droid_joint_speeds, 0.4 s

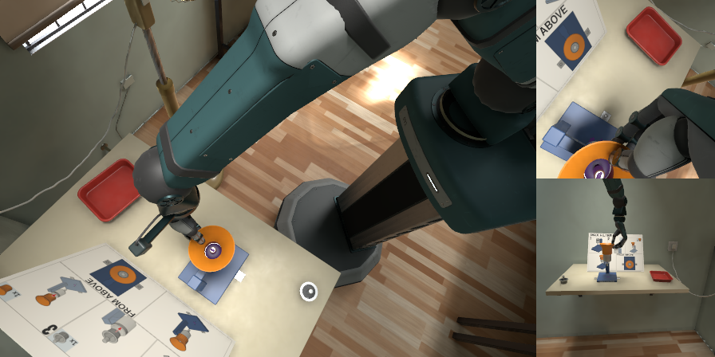R joints -6 49 91 40 61, 586 95 212, -36 49 -80, 46 -65 -60, 0, tips 16 40 124, 23 53 125, 4 55 125. Torso joints 799. Base. Camera 531 220 787, -18 -36 -92, -97 20 11

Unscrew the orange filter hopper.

[-0.19, 0.23, -0.47, 0.23, -2.02, 1.00, 0.000, 0.000, 0.000, 0.000, 0.000, 0.000, 0.000, 0.000, 0.000, 0.000, 0.000, 0.000, 0.000]
